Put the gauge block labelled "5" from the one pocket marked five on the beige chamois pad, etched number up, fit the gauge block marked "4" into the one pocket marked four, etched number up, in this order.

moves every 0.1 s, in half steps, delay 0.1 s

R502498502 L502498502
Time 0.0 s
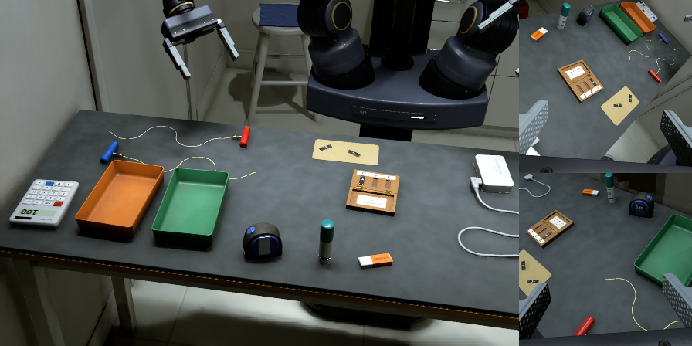C538 R474673567549561437418507443110e504603645 L617653549420557480453462579110e668600637

R504502499
R511506494500500498500
R528514486499502494500
R547520480498504489483
R566526478499508487500
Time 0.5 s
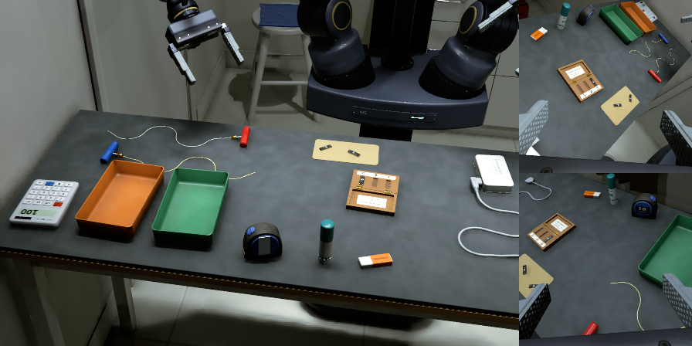C538 R479675565550559437418509444103e503603645 L617653550420557480452462579110e668600637

R583528475499512485479
R596530474501514486500
R598530472502516490479
R598532474506522493500
R595532476507524497480
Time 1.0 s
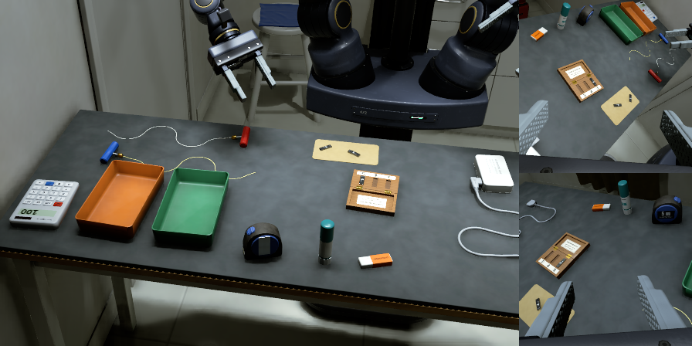C538 R504685557546554430412520457058e508601648 L617653550420557480452462579110e668600637

R593530475510526502500
R593532475513528505483
R589534477517530508500
R583534477518530510491
R578532478520530511500
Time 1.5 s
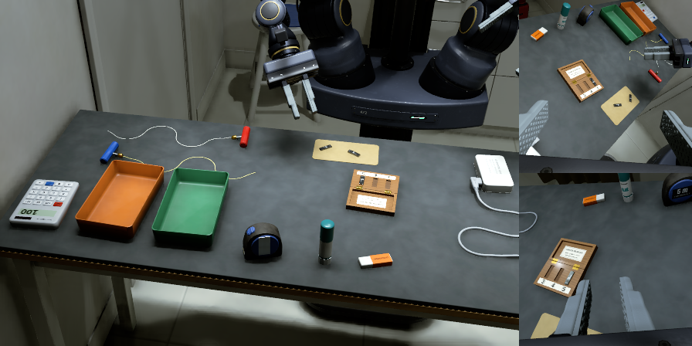C538 R527693550528564428404520481021e510601649 L617653550420557480452462579110e668600637

R572534479522528513500
R568536478522528513500
R564536477524528513500e504518398
R560538476524526513500 L500500502
R557544476524524513500
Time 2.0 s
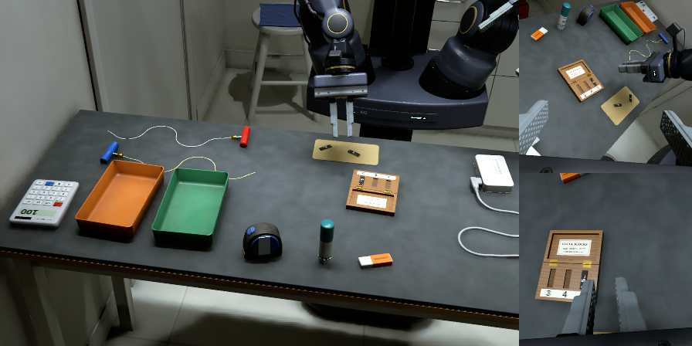C538 R547704544500581441401508512019e510604624 L617653549420557480452462579110e668600637

R550548476520520511500
R540550476515514507500
R523544480507506504500
R509532488502502502500
R501516494
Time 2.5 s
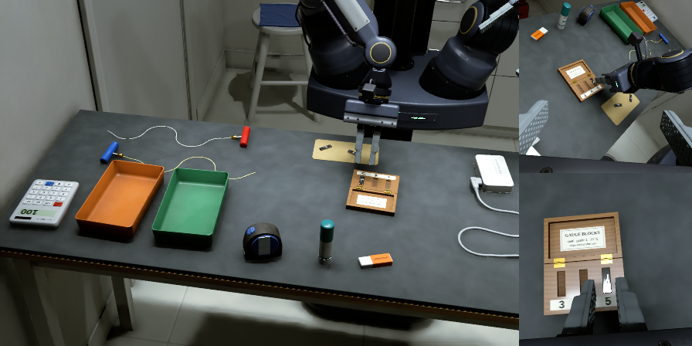C538 R556715538489587452403500523019e518611605 L617653549420557480452462579110e668600637

R500504498500500500500
hold
hold
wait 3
R497498503
hold
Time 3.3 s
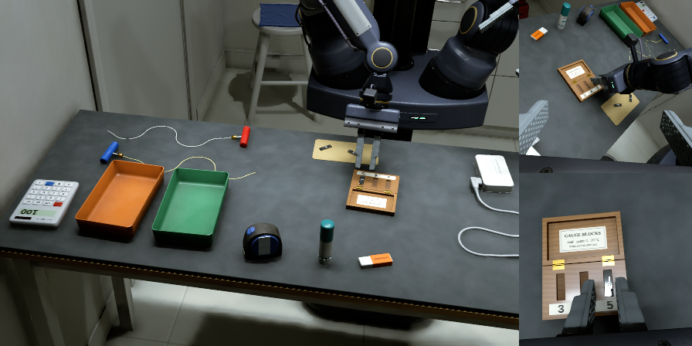C538 R556717537488587452403500523019e519612602 L617653549420557480452462579110e668600637

L500498502
R500498502
hold
R500500500
R498506498
R495514493
R494522489
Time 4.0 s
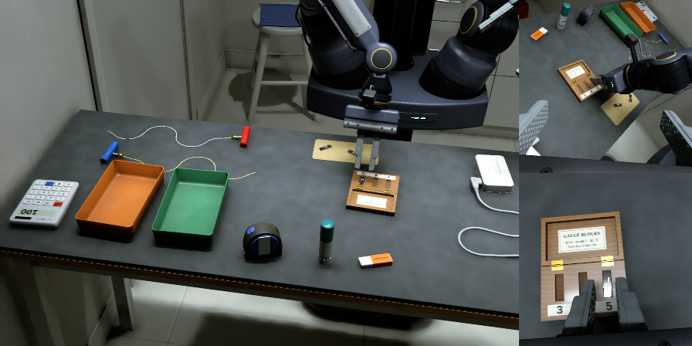C538 R556717537488587452403500523019e519613602 L617653549420557480452462579110e668600637

R495526487
R496520491
R497510495
R500502500498500500500
hold
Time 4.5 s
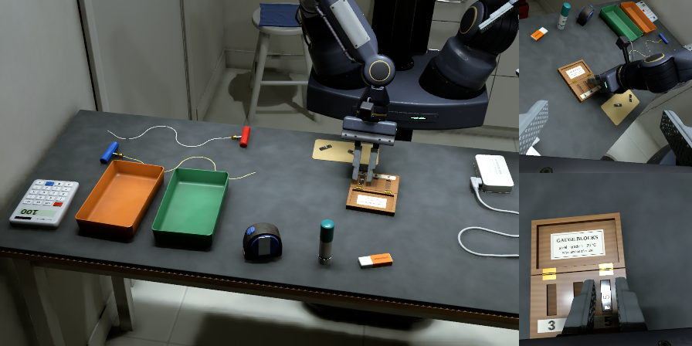C538 R555722534488587452403500523019e519616598 L617653549420557480452462579110e668600637

R500498502
R498498502500500500481
hold
hold
hold
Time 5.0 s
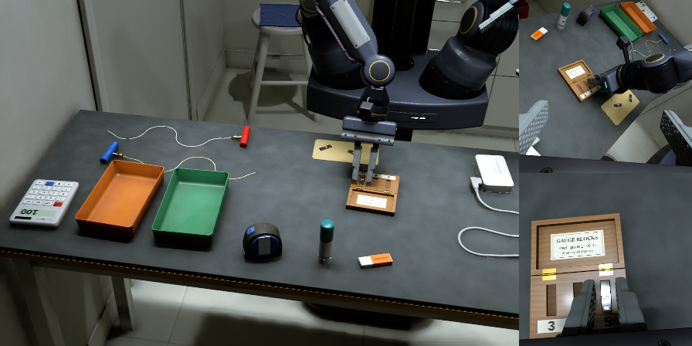C538 R555722534488587451403500523019e519616598 L617653549420557480452462579110e668600637

hold
hold
hold
R500494502
R500488502
R499480504
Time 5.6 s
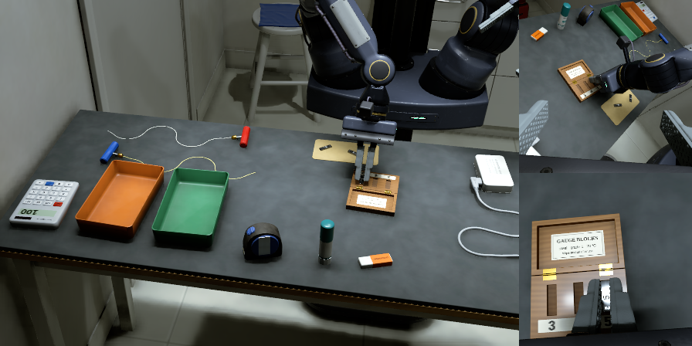C538 R555722534488587451403500523008e519615598 L617653549420557480452462579110e668600637

R499474506
R498478510
R496486509
R497492505
hold
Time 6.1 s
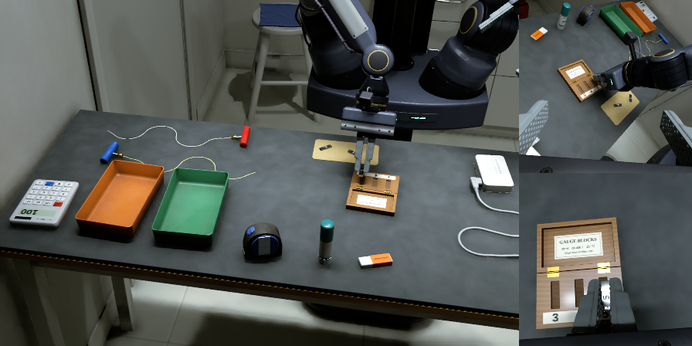C538 R554717536488587451403500523008e518613602 L617653549420557480453462579110e668600637

hold
hold
R495498511500492500500
R491496523500484500500
R488496534500474500500
R485496540500466500500
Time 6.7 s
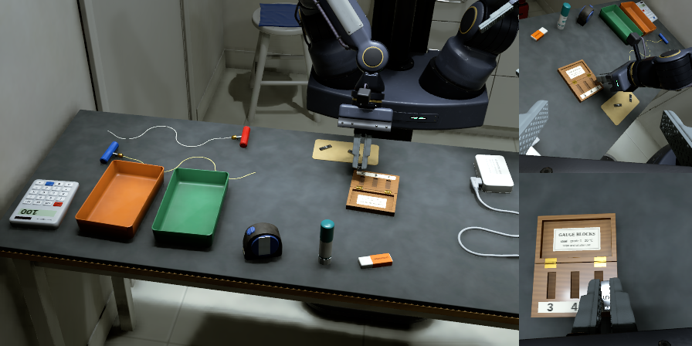C538 R553717540494587451401500513008e515611606 L617653549420557480453462579110e668600637

R485498542500462500500
R485500540500462498500
R488502538500462498500
R488502538500462500500
R487504540500460500500
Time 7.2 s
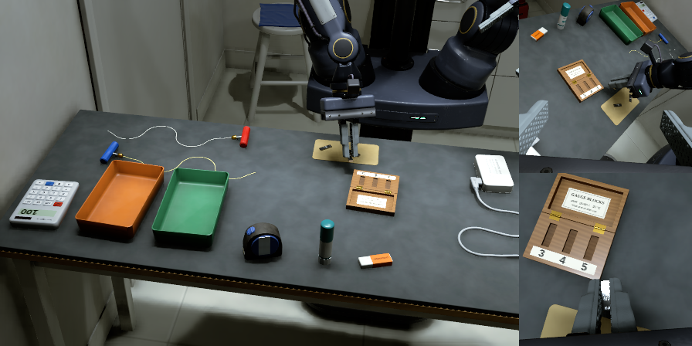C538 R549717550511587451403500477008e507608618 L617653549420557480453462579110e668600637

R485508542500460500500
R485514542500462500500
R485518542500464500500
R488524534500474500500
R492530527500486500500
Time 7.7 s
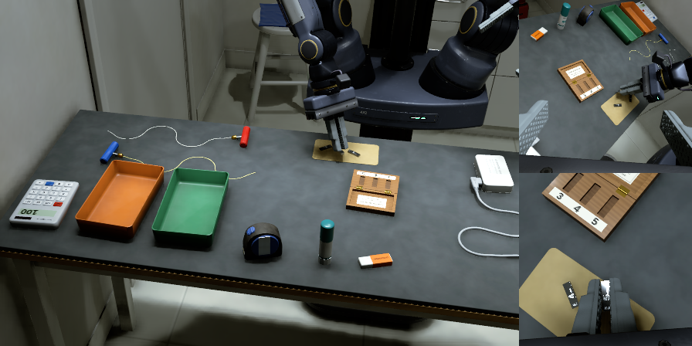C538 R545721560526587457415500448008e498610625 L617653549420557480453462579110e668600637

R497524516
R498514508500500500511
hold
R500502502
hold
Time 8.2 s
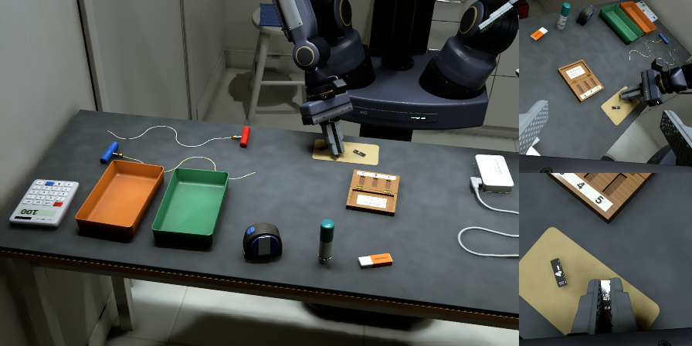C538 R544725562527587458416501446019e500610622 L617653549420557480452462579110e668600637

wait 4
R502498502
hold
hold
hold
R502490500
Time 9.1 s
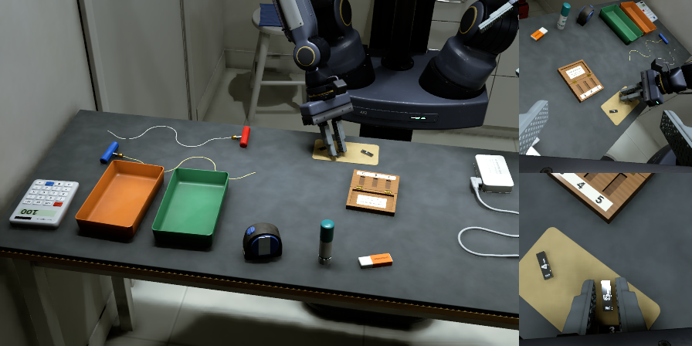C538 R544725562527587458416501446019e501610622 L617653549420557480452462579110e668600637

R504482501500496502500
R509470504502486502500
R521464509502474502500
R531474515502468500500
R539490517502468502500
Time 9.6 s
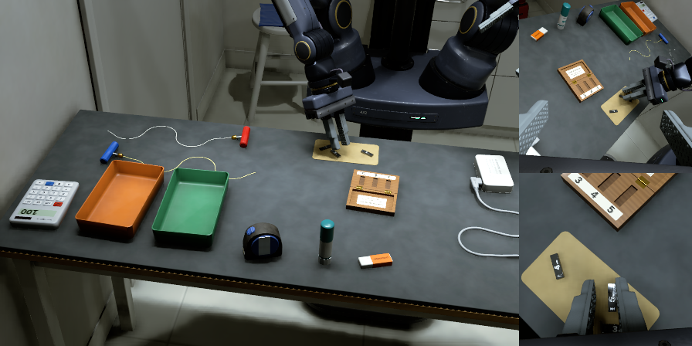C538 R548718563531587462423500436019e491614627 L617653549420557480453462579110e668600637

R532504511502474502500
R521510507502484500500
R509508506
R503502503500498500500
hold
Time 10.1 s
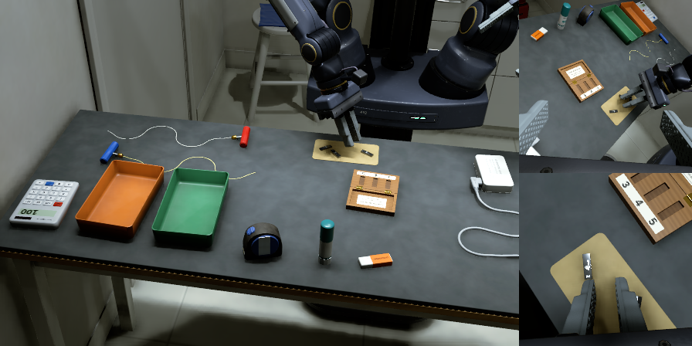C538 R553720565536588469434500425019e489617624 L617653549420557480452462579110e668600637

hold
R508496502
R518496502498498500500
R535502499498496500500
R544512497500496500500
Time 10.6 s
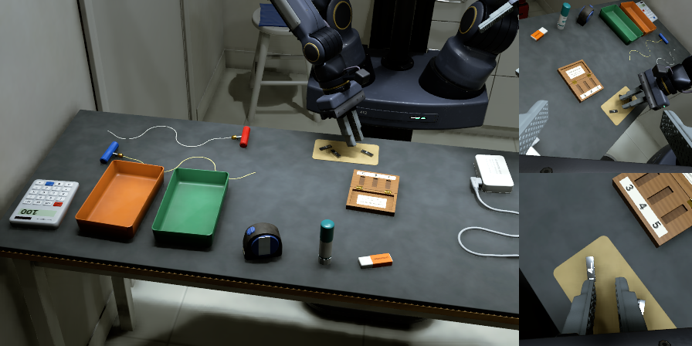C538 R555719565536588469435500424019e490617623 L617653549420557480452462579110e668600637

R536520494
R524524493
R511518496
R504510499
R500504500
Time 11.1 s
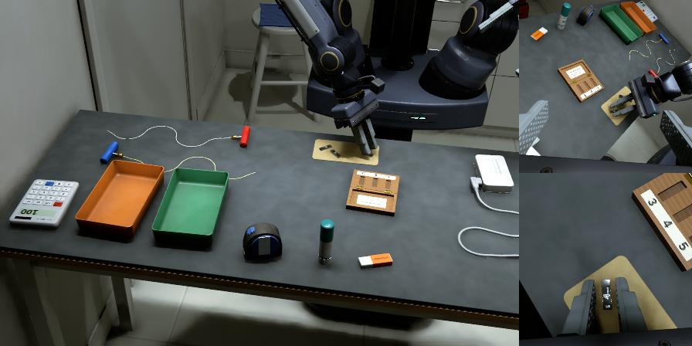C538 R563724563536588470436500423019e496617612 L617653549420557480452462579110e668600637

hold
hold
R502498502500498500481
hold
hold
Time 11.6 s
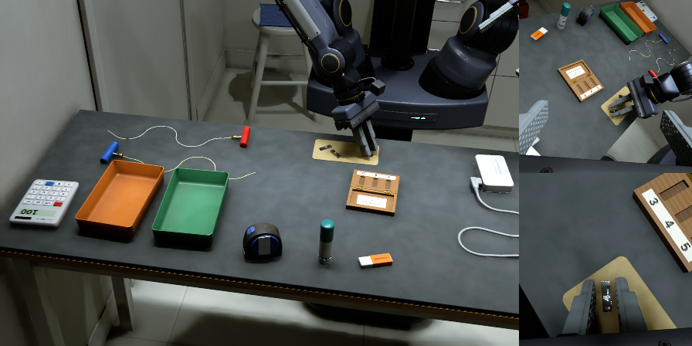C538 R563725563537588470437500422019e496617612 L617653549420557480452462579110e668600637

hold
hold
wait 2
R500494502
R500488500
R498480498
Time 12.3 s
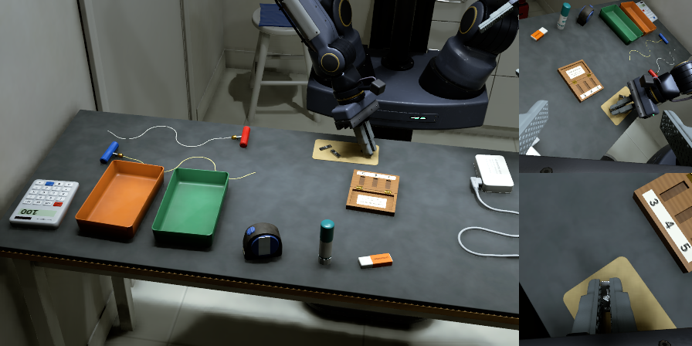C538 R563724563537588470437500422008e496618613 L617653549420557480452462579110e668600637

R499476496
R501478496
R501484496
R501492496
hold
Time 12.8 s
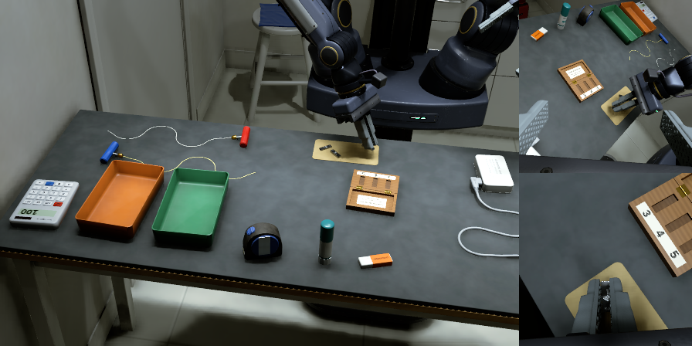C538 R563719561536588470437500422008e494618615 L617653549420557480452462579110e668600637

hold
R500498502
hold
R500498500500502500500
R499496494500508498500
R500492484502516498500
R499490477504526499500
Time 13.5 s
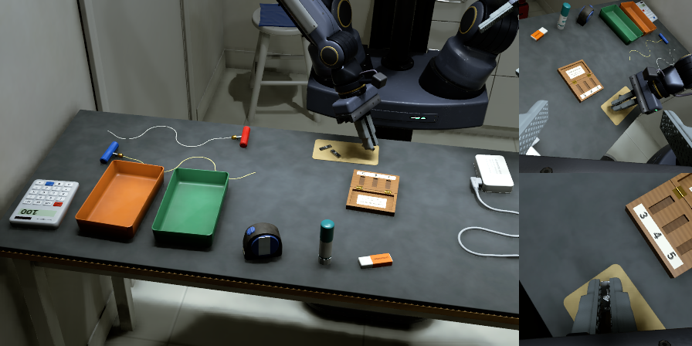C538 R563719560536588469434501425008e495617615 L617653549420557480452462579110e668600637

R500490471505532497500
R498492471505534497500
R498494473505534497500e535482491
R498494473505534497500
R498494473505534497500
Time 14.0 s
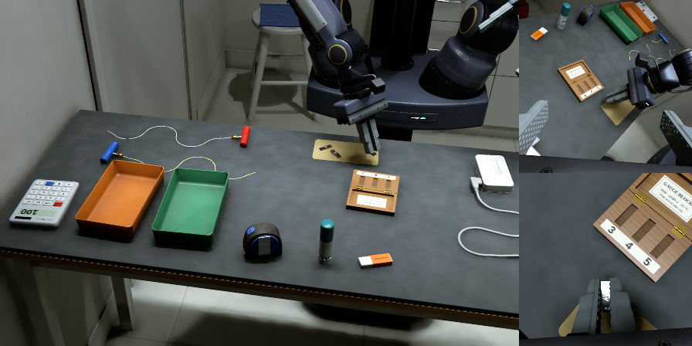C538 R563717552528589464415506448008e503613612 L617653549420557480452462579110e668600637

R497496475505534497500
R497498475505536497500
R497498475505536497500
R497498475507536495500
R497500475507534497500
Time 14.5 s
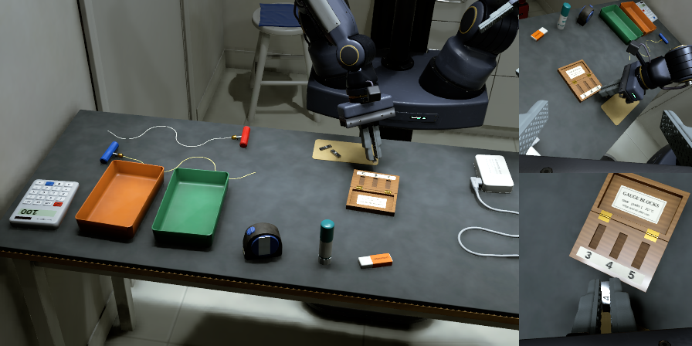C538 R562717545519590461403511478008e510612608 L617653549420557480452462579110e668600637

R498500473505534497500
R498502473505534497500
R497504475505534497500
R498506473505534497500
R498510473505534497500
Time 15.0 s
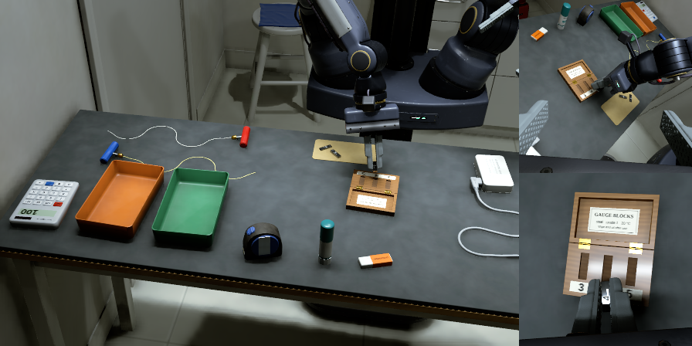C538 R562718538510592461401514507008e515612604 L617653549420557480452462579110e668600637

R499510477503522497500
R500510484502512498500
R499506494
hold
hold
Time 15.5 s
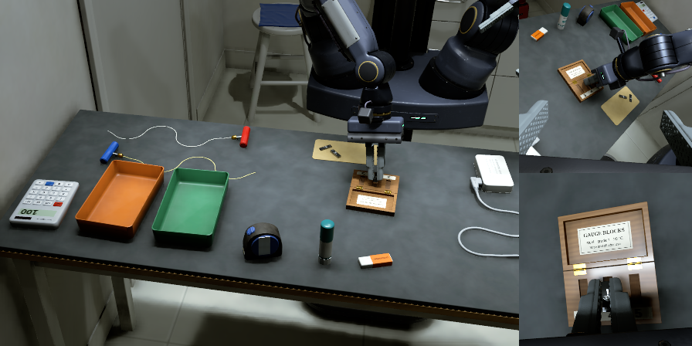C538 R562720533505593463405516526008e519615599 L617653549420557480452462579110e668600637

hold
hold
R500504500
R500508500
R500508500
R500504502
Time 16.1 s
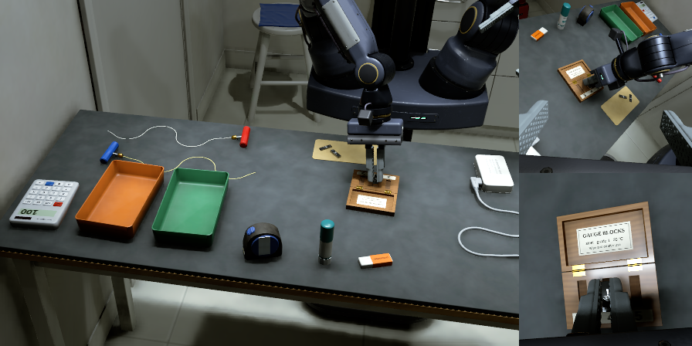C538 R562722532505593463405516525008e519615598 L617653549420557480452462579110e668600637

R498502502
R494500499
R494500499496500507500
R498500500490498516500
R502500502487498522500
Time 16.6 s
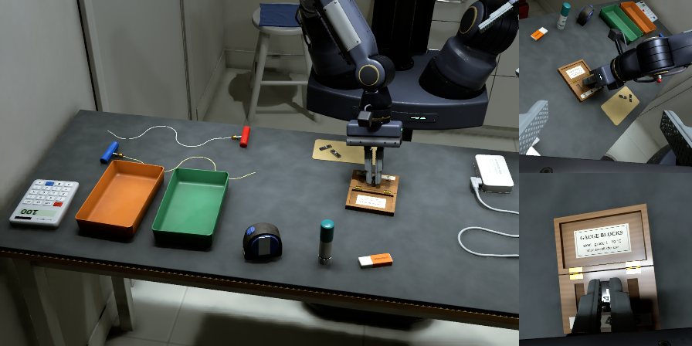C538 R561722532501592460404511524008e523615598 L617653549420557480452462579110e668600637

R502500502489500522500
R502500502492500517500
R502500502494500511500
hold
hold
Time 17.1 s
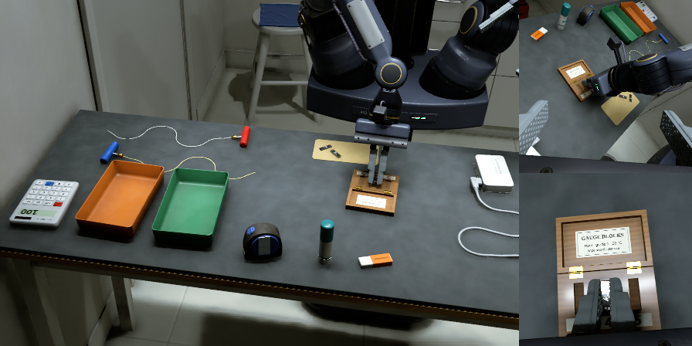C538 R561723532489588454403500524008e531613597 L617653549420557480453462579110e668600637

hold
hold
R500500500500500500510
R500500500500500500507
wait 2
R500498502
R499490504
